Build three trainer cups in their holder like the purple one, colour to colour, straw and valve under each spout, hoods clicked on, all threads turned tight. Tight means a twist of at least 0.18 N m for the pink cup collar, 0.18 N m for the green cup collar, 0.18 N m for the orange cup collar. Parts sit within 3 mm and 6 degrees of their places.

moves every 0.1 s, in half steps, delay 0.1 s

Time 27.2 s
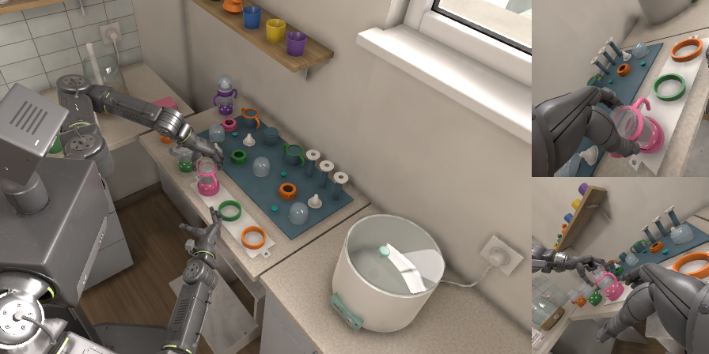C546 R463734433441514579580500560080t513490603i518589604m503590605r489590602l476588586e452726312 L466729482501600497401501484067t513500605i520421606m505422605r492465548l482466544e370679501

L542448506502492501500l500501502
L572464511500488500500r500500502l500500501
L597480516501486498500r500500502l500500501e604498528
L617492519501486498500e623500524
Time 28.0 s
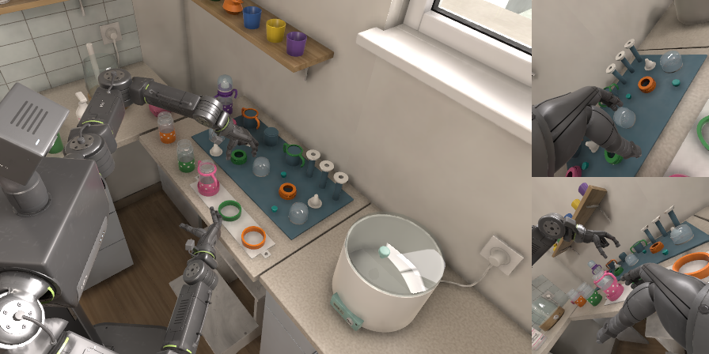C546 R463734433441514579580500560080t513490603i518589604m503590605r489590602l476588586e452726312 L496721488500600498405499470070t513502605i520420606m505419605r492466555l482467548e399677508

L632498522504484498500l500500501
L632498522504482498500l500500501
L632498522504482498500
L629498523504482498500l501500501
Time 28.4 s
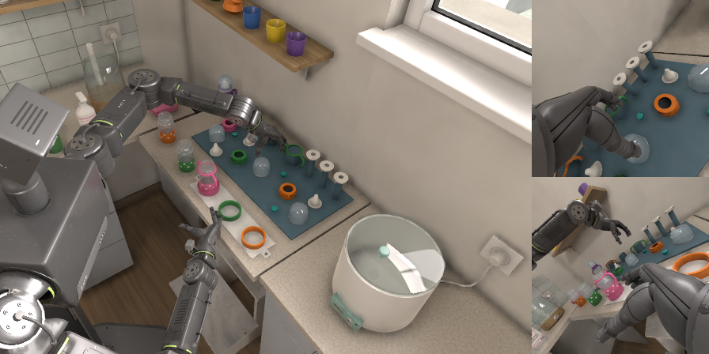C546 R463734433441514579580500560080t513490603i518589604m503590605r489590602l476588586e452726312 L519721493499600499408499461070t513502605i520420606m505419605r492466555l482467549e421675505

L629498523504484498500e623490437
L624498522504484498500e618492430
L615498521504486498500
L594510517504488498500
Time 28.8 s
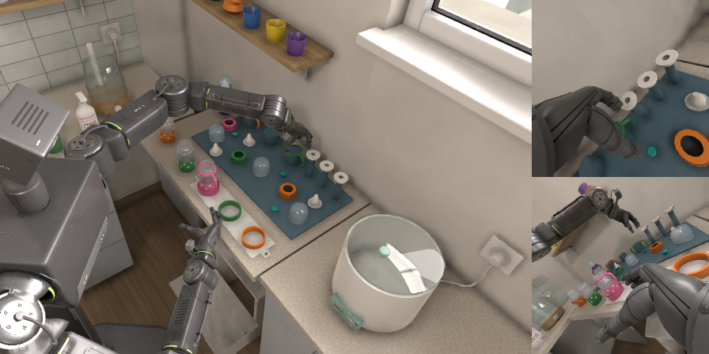C546 R463734433441514579580500560080t513490603i518589604m503590605r489590602l476588586e452726312 L541721497499600499412499453070t513502605i520420606m505419605r492466555l482467550e442673496

L571520513502490497500
L539520509
L517510504502496497500
hold
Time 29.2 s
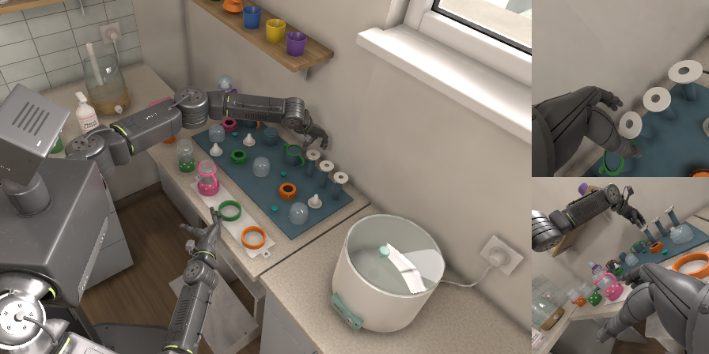C546 R464734433441514579580500560080t513490603i518589604m503590605r489590602l476588586e452726312 L553724499499600499414499448070t513502605i520420606m505419605r492466555l482467550e456675485

hold
hold
L498514499t500497500i500501499m500503500
L498528499t500495500i500503499m500505500
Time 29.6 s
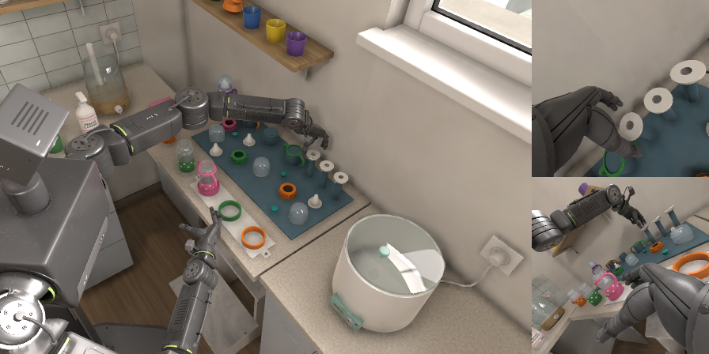C546 R463734433441514579580500560080t513490603i518589604m503590605r489590602l476588586e452726312 L553724499500600500415500448070t513502605i520420606m505419605r492466555l482467550e457675485

L497528498i500503500m500505500
Lt500499500i500501500m500501500
Lt500494500i500504500m500503500
L497498498t500498500i500502500m500502500
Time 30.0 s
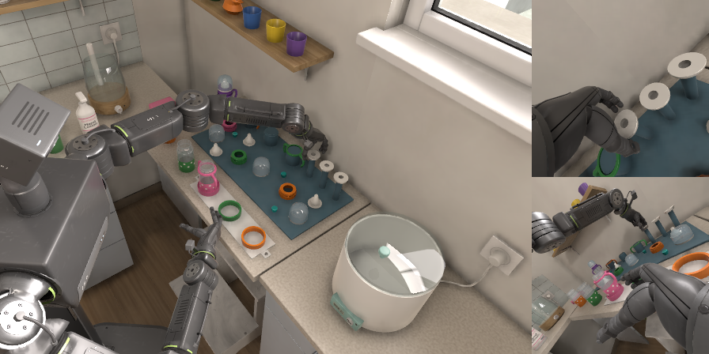C546 R463734433441514579580500560080t513490603i518589604m503590605r489590602l476588586e452726312 L553728499500600500415500448062t513498605i520423605m505424605r492466555l482467550e457677484

Lt500495500i500502500m500503500
Lt500501500i500501500m500501500
Lt500498500i500503500m500503500
Lt500493500i500508500m500508500
Lt500489500i500512500m500512500
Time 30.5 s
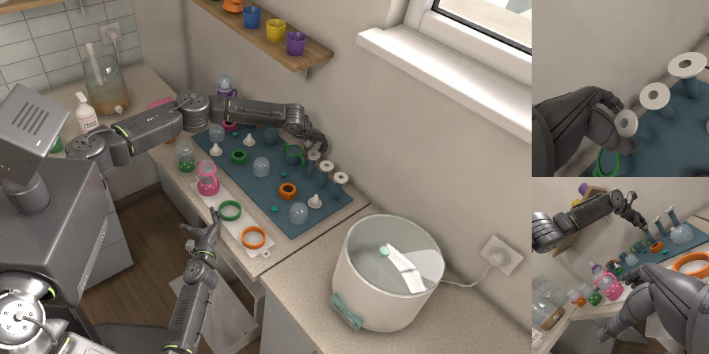C546 R463734433441514579580500560080t513490603i518589604m503590605r489590602l476588586e452726312 L553728499500600500415500448055t513494605i520427605m505427605r492466555l482467550e457677484

L497496498501502498500t499489500i500512500m500512500
Li500512500m500509500
Lt500497500i499500500m500500499
L497494498t501491499i499500500m500501499r500500499l500500499
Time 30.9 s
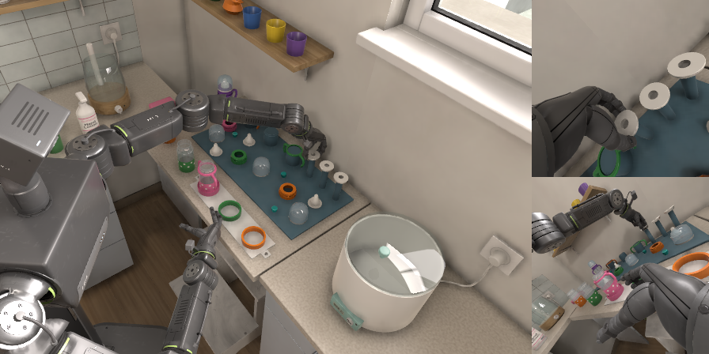C546 R463734433441514579580500560080t513490603i518589604m503590605r489590602l476588586e452726312 L553728499501600500414501448040t512490605i521437606m505437606r492466555l482467550e457677484

L497472498t502485498i499501499m500502498r500500497l500500498
L497442498t502487498i500504499m500504499
L497406498t501487498i500508499m500508499l501500498
L497382498i499509499r500500498l501500498
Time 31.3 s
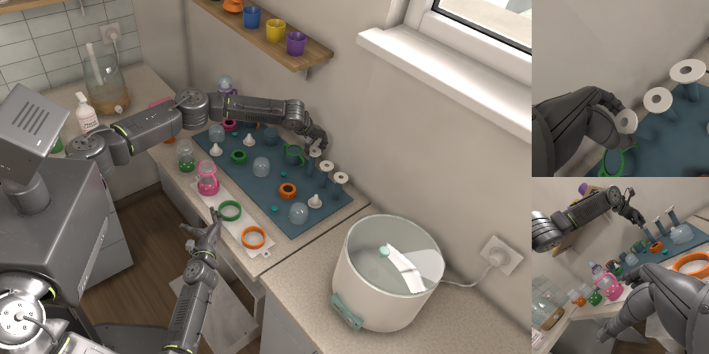C546 R463734433441514579580500560080t513490603i518589604m503590605r489590602l476588586e452726312 L553723499501600500414501448040t513486605i520434605m505434605r492466553l482467548e457676485

L495378497500502500500m500508498r500500498
L489388495502504501500r500500498l500500498e502454494
L469416492501506503500e480464513
L446444488500508500500i500507499r500500498l500500498e454478541
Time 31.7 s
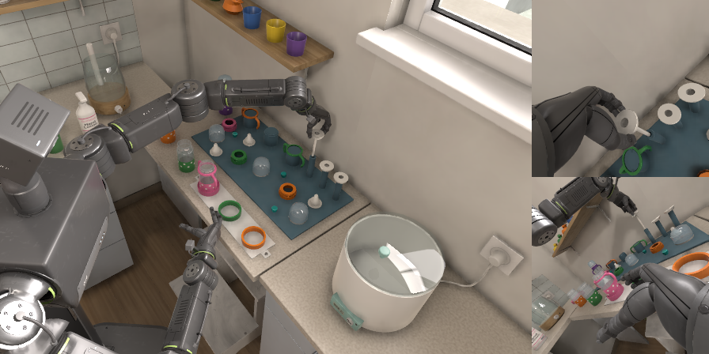C546 R463734433441514579580500560080t513490603i518589604m503590605r489590602l476588586e452726312 L552703499501600501414501450039t513487605i520435605m505436605r492466551l483467546e456669485

L413470483500512500500e423494566
L387484478500516500500
L368490475499518502500i499506499r500499498l500499499
L360494472499518502500
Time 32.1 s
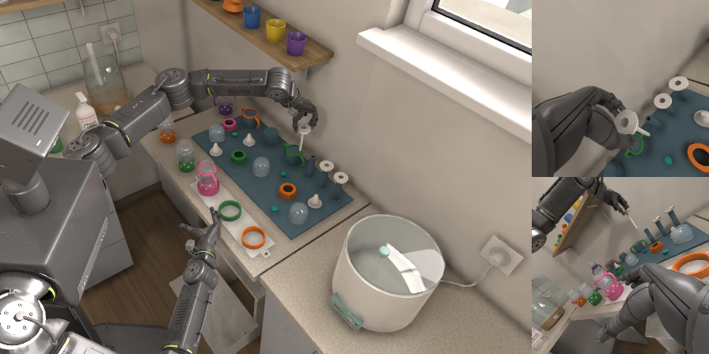C546 R463734433441514579580500560080t513490603i518589604m503590605r489590602l476588586e452726312 L538698497501600501410502456039t513487605i521436605m506436605r492466549l482467544e444666494

L357494470498518503500
L355496469498518503500
L354496471498518503500
L354496471498520503500r499499499l500499499
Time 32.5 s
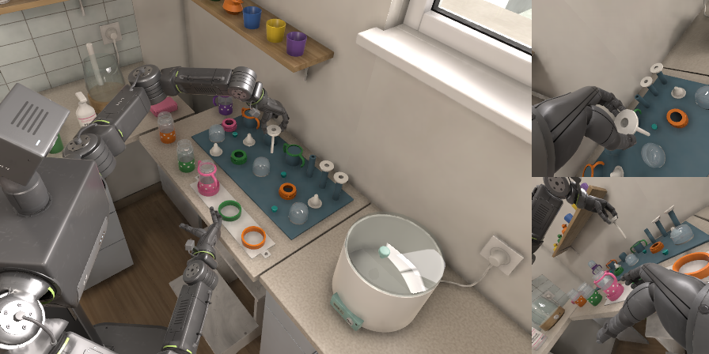C546 R463734433441514579580500560080t513490603i518589604m503590605r489590602l476588586e452726312 L511697491501600501406502467039t513487605i520435605m506436605r492465548l482466544e418672506

L356494472498520503500
L357494470498520503500
L357494470499518502500
L360496472499518502500e374518491
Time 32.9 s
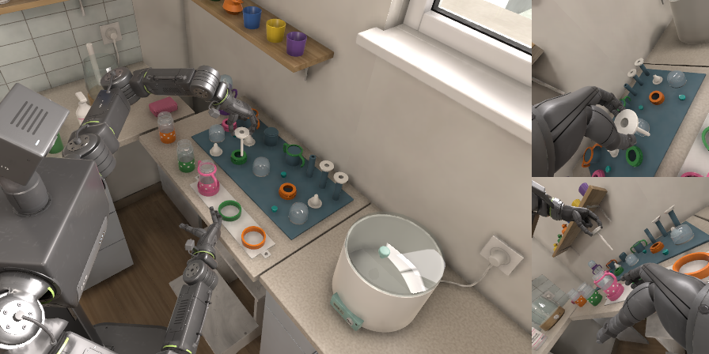C546 R463734433441514579580500560080t513490603i518589604m503590605r489590602l476588586e452726312 L490696487501600501403502476039t513487605i520435605m506436605r491464547l482465543e403676508

L375500475499516502500e380500483
L395508478498514503500e387484478
L426530485498512503500e410476477
L454556489498510503500e428478479
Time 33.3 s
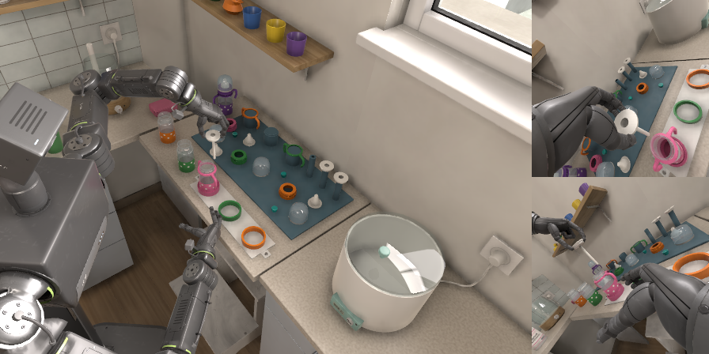C546 R463734433441514579580500560080t513490603i518589604m503590605r489590602l476588586e452726312 L470697483501600501401502485039t513487605i520435605m506436605r491464547l482465543e382677505

L477586495
L488606497
L494608498500500500500
L495594497
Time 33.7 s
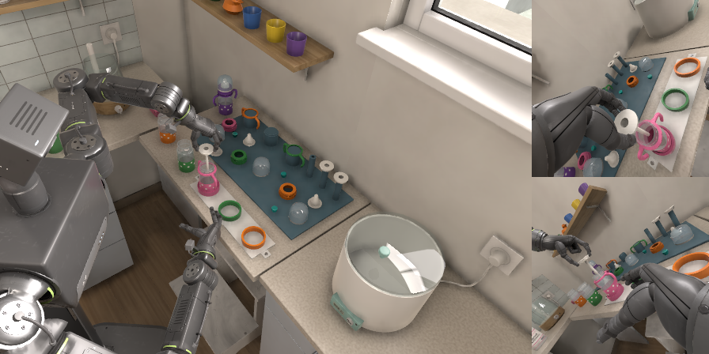C546 R463734433441514579580500560080t513490603i518589604m503590605r489590602l476588586e452726312 L466712482500600500401500489039t513487605i520435605m506436605r491464547l482465543e372674502

L495560497
hold
hold
hold
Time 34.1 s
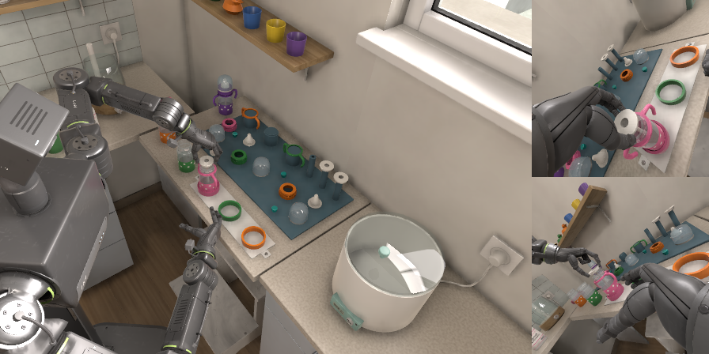C546 R463734433441514579580500560080t513490603i518589604m503590605r489590602l476588586e452726312 L466722482500600500401500488039t513487605i520435605m506436605r491464547l482465543e371673502

hold
L498506499
L500512500e501510503
L500518500e503508502
L498516499
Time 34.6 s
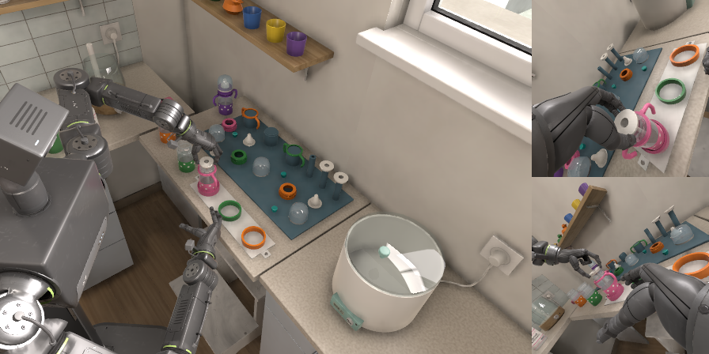C546 R463734433441514579580500560080t513490603i518589604m503590605r489590602l476588586e452726312 L466724482500600500401500488039t513487605i520435605m506436605r491464547l482465543e371674502

L498512499
hold
hold
hold
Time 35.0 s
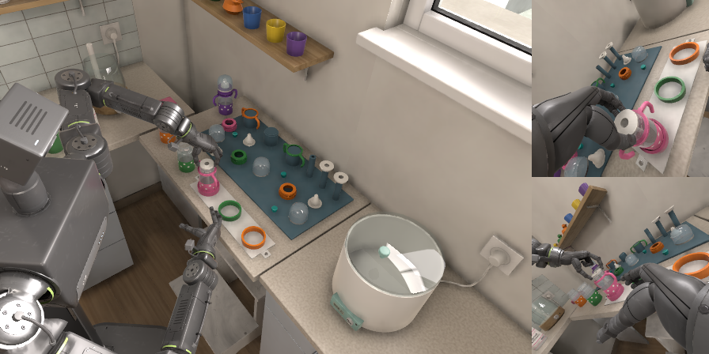C546 R463734433441514579580500560080t513490603i518589604m503590605r489590602l476588586e452726312 L466725482500600500401500488039t513487605i520436605m506436605r491464547l482465543e371674502

hold
L498500499500502500500t501493500i500503500m500503500
Lt500499500i500500501m500500501
Lt500501500i500499500m500499500
Lt500501500i500498500m500498500
Lt500502500i500498499m500498499
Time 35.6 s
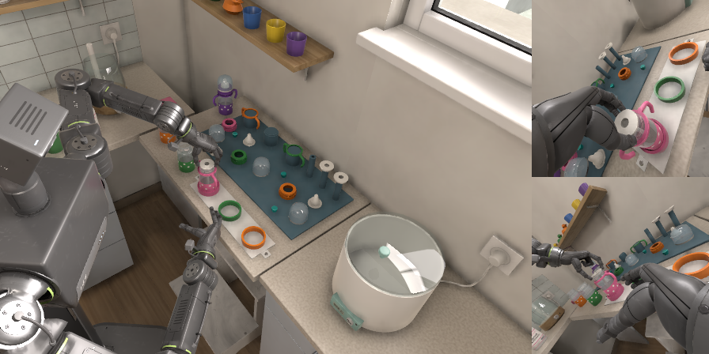C546 R463734433441514579580500560080t513490603i518589604m503590605r489590602l476588586e452726312 L466726482500600500401500489042t513489605i520434606m506435606r491464547l482465543e371674502

L497494498t500502500i500497500m500497500
L497476498t500508500i500492500m500492500r500500502l500501503
L497454498t500512499i500488500m500488500r500501503
L498428499t500509500r500501506l500501505
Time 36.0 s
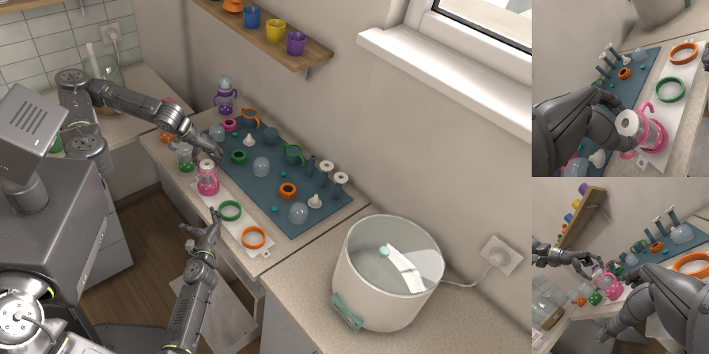C546 R463734433441514579580500560080t513490603i518589604m503590605r489590602l476588586e452726312 L466725482500600500401500489049t513492605i520430606m506431605r491464547l482465543e371674502

L499410497r500501505e504502501
L499406497e509504501
L498418496500498500500l500500501e511504505
L497446498r500500502l500500501
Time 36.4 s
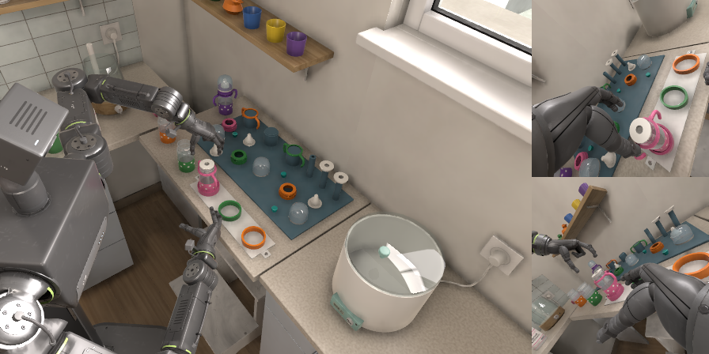C546 R463734433441514579580500560080t513490603i518589604m503590605r489590602l476588586e452726312 L466711482500600500401500489068t513501605i520421605m506421605r491466553l482466548e371674502

hold
hold
Ll501500501
hold
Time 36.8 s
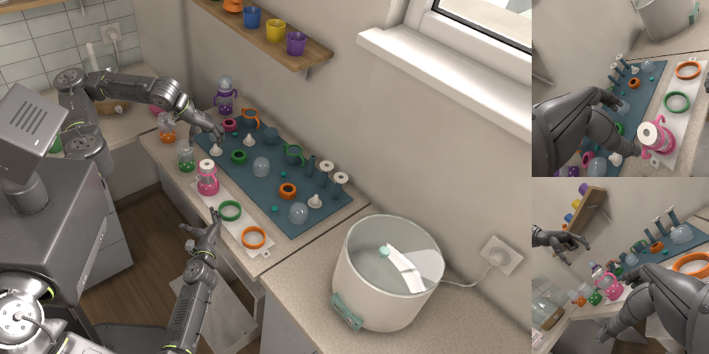C546 R463734433441514579580500560080t513490603i518589604m503590605r489590602l476588586e452726312 L466705482500600500401500488068t513501605i520421605m506421605r491466555l482466549e372674502

L499496497
R498490499e503488499 L499488497l500501501e502490501
R498474499e503472499 L498472499e502476501
R498454499e506452499 L497454498e500458500
R497438498e508438498 L497438498e502448501
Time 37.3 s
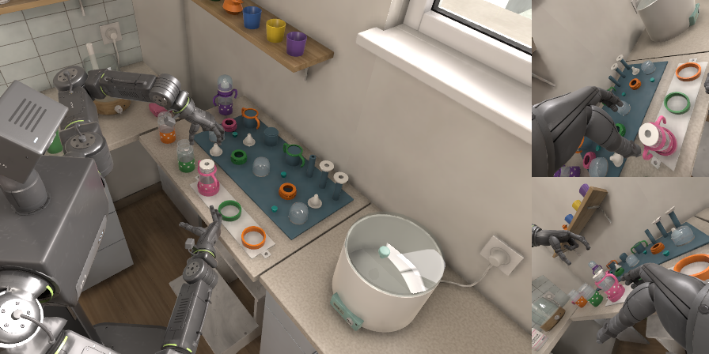C546 R463731433441514579580500560080t513490603i518589604m503590605r489590602l476588586e452724312 L466702482500600500401500488068t513501605i520421605m506421605r491466555l482467550e372673502

R497432498e511432498 L497434498e502444501
R497436498e508436498 L498436499e502446501
R497442498e503444499 L498444499e502448501
R498452499e494454501 L498452499e500448500
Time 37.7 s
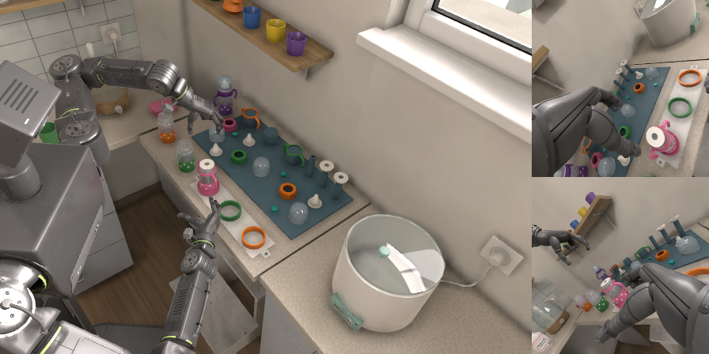C546 R463721433441514579580500560080t513490603i518589604m503590605r489590602l476588586e454713312 L466691482500600500401500488068t513501605i520421605m506421605r491466555l482467550e372664502

R498464499e485470505 L497464498e497452498
hold
hold
hold
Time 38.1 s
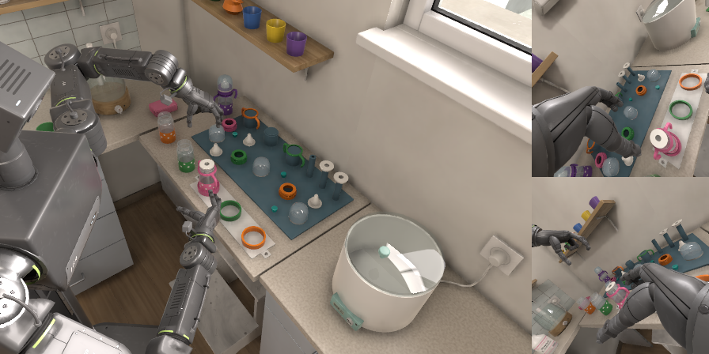C546 R463715433441514579580500560080t513490603i518589604m503590605r489590602l476588586e452707312 L466686482500600500401500488068t513501605i520421605m506421605r491466555l482467550e372656502

R499498497 L499498497
hold
hold
B499502503
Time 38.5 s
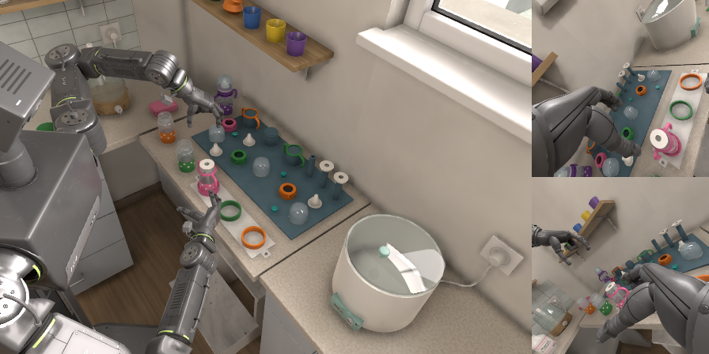C546 R463715433441514579580500560080t513490603i518589604m503590605r489590602l476588586e452707312 L466686482500600500401500488068t513501605i520421605m506421605r491466555l482467550e372655502

B497507515
B495516532
B492524549
B489530561
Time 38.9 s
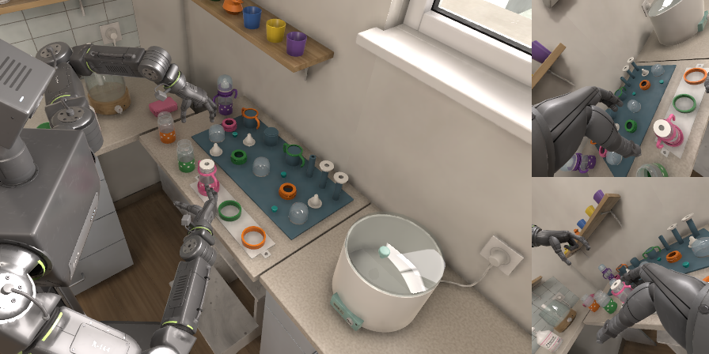C546 R459715441436514576576500565080t513490603i518589604m503590605r489590602l476588586e454707318 L459686490500600501402500482068t513501605i520421605m506421605r491466555l482467550e366655505

B486533568
B486534569
B488531564
B490525553
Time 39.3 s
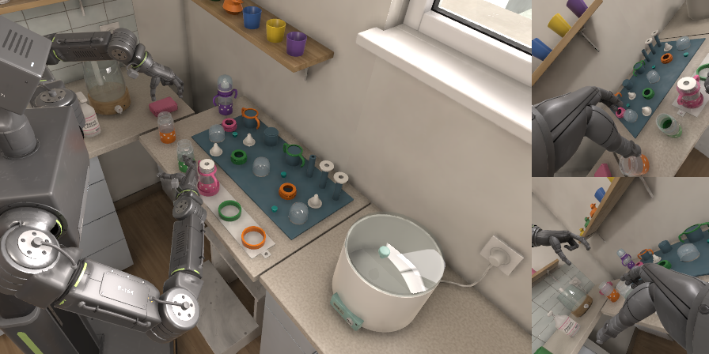C546 R438715473421514560561500579080t513490603i518589604m503590605r489590602l476588586e460707353 L427686521501600500408500462068t513501605i520421605m506421605r491466555l482467550e331655514

B493518538
B496510520
hold
hold
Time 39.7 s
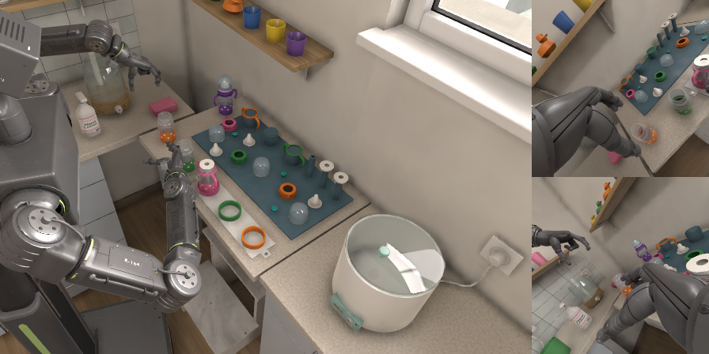C546 R429715481417514554555500583080t513490603i518589604m503590605r489590602l476588586e460707363 L415686528500600500411500455068t513501605i520421605m506421605r491466555l482467550e320655516

hold
hold
hold
hold
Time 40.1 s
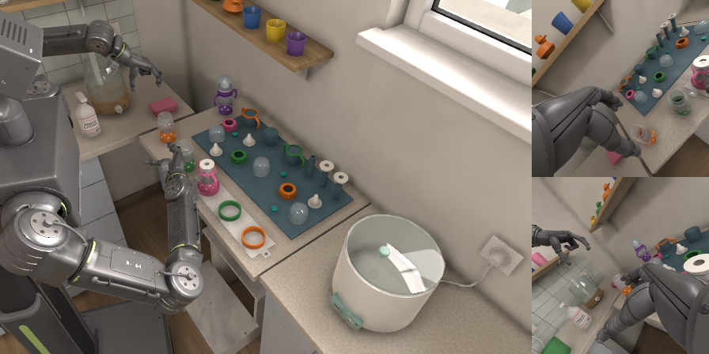C546 R430715481417514555555500583080t513490603i518589604m503590605r489590602l476588586e460707363 L416686528500600500411500455068t513501605i520421605m506421605r491466555l482467550e320655515

hold
hold
hold
hold
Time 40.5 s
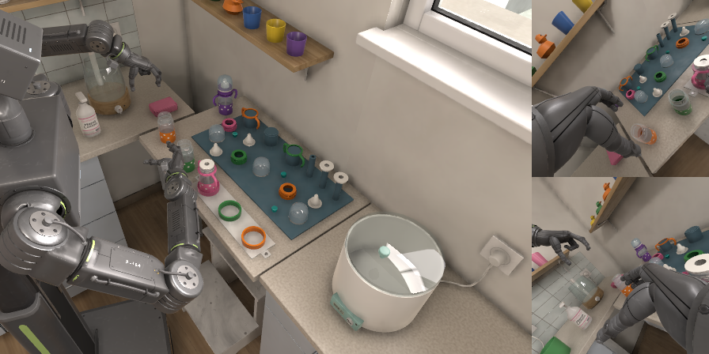C546 R430715481417514555555500583080t513490603i518589604m503590605r489590602l476588586e460707363 L416686528500600500411500455068t513501605i520421605m506421605r491466555l482467550e320655515

hold
R514506476500504500500 L517514504500496500500i500501500m500501500
R531514449500510500500 L539530509500492500500t500495500i500507500m500507500
R552524417500516500500 L568552516500488500500t500490500i500512500m500512500
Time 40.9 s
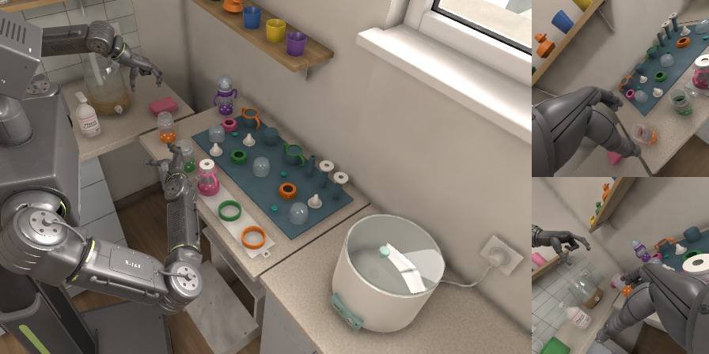C546 R431716479418514556556500583080t513490603i518589604m503590605r489590602l476588586e460707362 L417687529500600500411500454067t513501605i520421605m506422605r491466555l482467550e321655516

R564530399500520500500 L587564521500486500500t500490500i500512500m500512500
R569534388502520501500 L597574523500484500500t500490500i500512500m500512500
R572536384502522501500 L602578527501482498500t500491500i500505500m500505500
R571536382502522501500 L604580528503482499500t500495500
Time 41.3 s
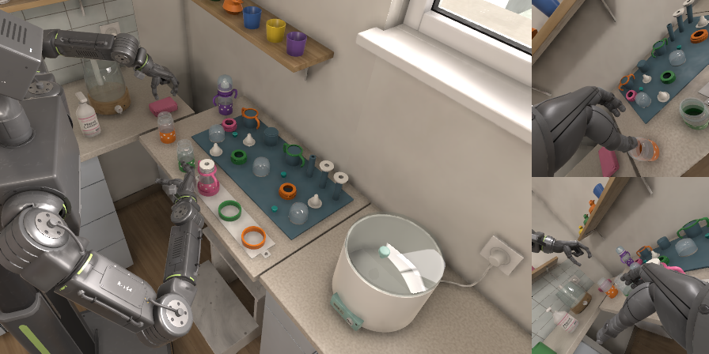C546 R444722461426514566567500575080t513490603i518589604m503590605r489590602l476588586e452712340 L434700534499600499416499446039t513488605i520437605m506437605r491466555l482467550e338655527

R573536383500522500500e430516403 L604582528503482499500t500497499i499503499m500503499l501500499
R572536384500522500500e431512416 L604582528503482499500i500502500m500502500l501500500
R570538390503520499500e434508430 L606582529501480498500i500501500m500501500
R556542408503518499500e437512451 L606580529502480497500t500494500i500502500m500501500l500500499
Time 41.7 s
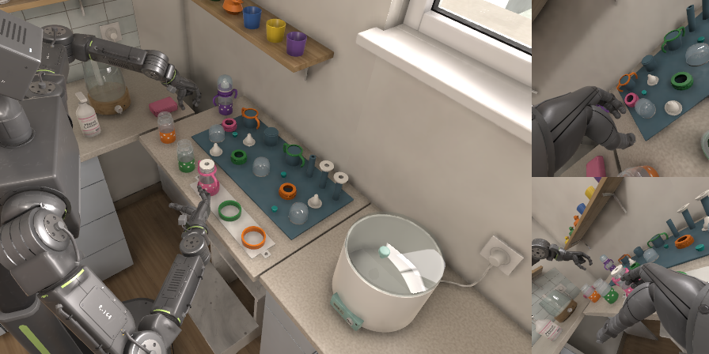C546 R456727444434515574575500566080t513490603i518589604m503590605r489590602l476588586e444714328 L449712538499600499421499439034t513485604i520438605m506439605r491466555l482467550e354657533

R542544429502516501500e447516472 L606580529502480497500t500499500i500501500m500500501l500499500
R523534458 L606580529504482498500t500498500i500502500m500502500l500499500
L606580529503482499500i500499500m500499500l500500501e627538486
L601582528503482499500e624538476
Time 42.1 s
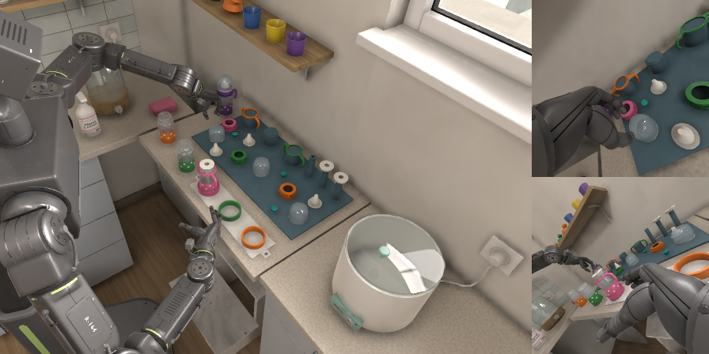C546 R463734433441514579580500560080t513490603i518589604m503590605r489590602l476588586e434716321 L468726544499600499428499430031t513483604i520440605m506440605r491466555l482467550e375663535

L595582527501482498500i500499500m500499500e617540467
L573580520502484497500e597542466
L550572511502486497500
L523550505
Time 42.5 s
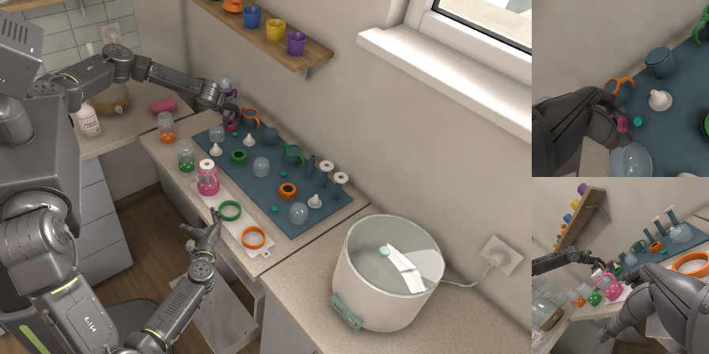C546 R464734433441514579580500560080t513490603i518589604m503590605r489590602l476588586e434716321 L484742549499600499436499423032t513483604i520439605m506439605r491466555l482467550e398671529

L509524501
L500506500503498499500
hold
hold
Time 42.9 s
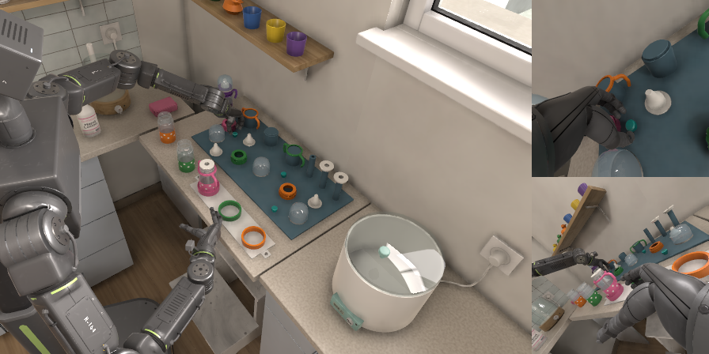C546 R463734433441514579580500560080t513490603i518589604m503590605r489590602l476588586e434716321 L485746549500600500438500422032t513483604i520439605m506439605r491466555l482467550e400673528

hold
hold
L498516499
L500530500
L500530500
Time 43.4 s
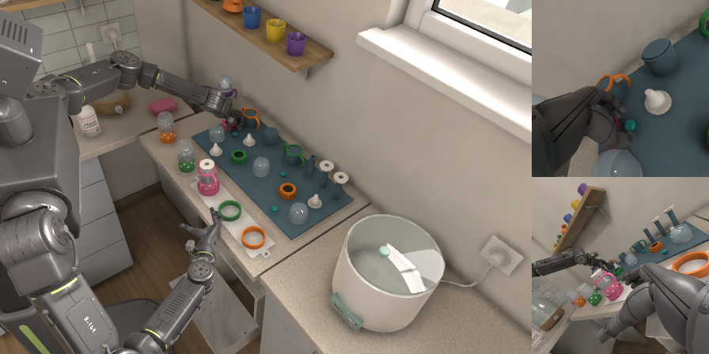C546 R463734433441514579580500560080t513490603i518589604m503590605r489590602l476588586e434717321 L485748550500600500438500422032t513483604i520439605m506439605r491466555l482467550e401674527

hold
hold
hold
hold
hold
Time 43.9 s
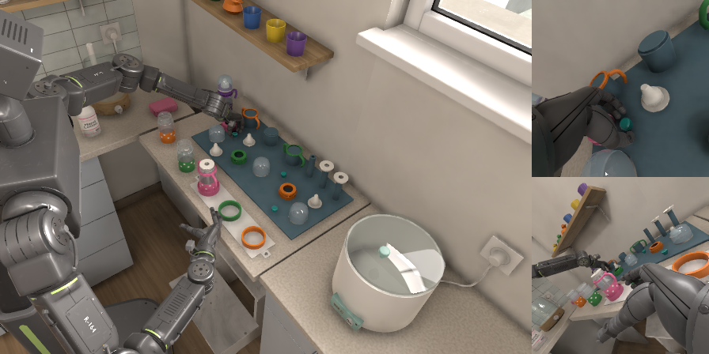C546 R463734433441514579580500560080t513490603i518589604m503590605r489590602l476588586e434716321 L486750550500600500438500422032t513483604i520439605m506439605r491466555l482467550e401675527

Lt500498500i500502500m500503500
L499498497500502500500t500492500i500508500m500508500
Lt500489500i500512500m500512500
Lt499492500i500508500m500505500
Lt500496499i499502499m500502499l500500499
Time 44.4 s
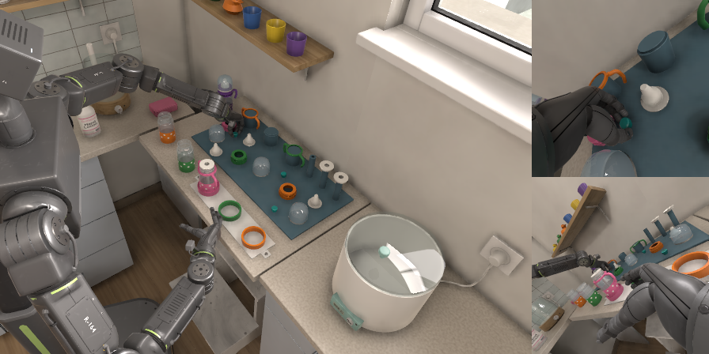C546 R464734433441514579580500560080t513490603i518589604m503590605r489590602l476588586e434716321 L486750550500600500437500422016t513475605i520448606m506447606r491466555l482467550e401675527

L497494498t500493498i499502499m499503498r500500497l501500498
L497474493500504500500t501493498
L494450484500508500500t501493498i500504499m500505498l501500498
L488438461500512500500t501493498m500505499r500500498l501500498
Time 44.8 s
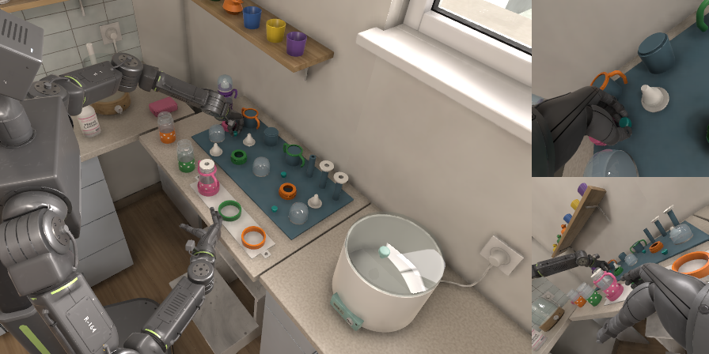C546 R464734433441514579580500560080t513490603i518589604m503590605r489590602l476588586e434717321 L486748549500600500436500423015t513474604i520447605m505447605r492466553l482467549e401675527

L476438434500514500500r500500498
L469442405500516500500i499504499r500500498l500500498
L463444385498520499500e466476516
L461446374497522501500r500500498l500500498e472474513
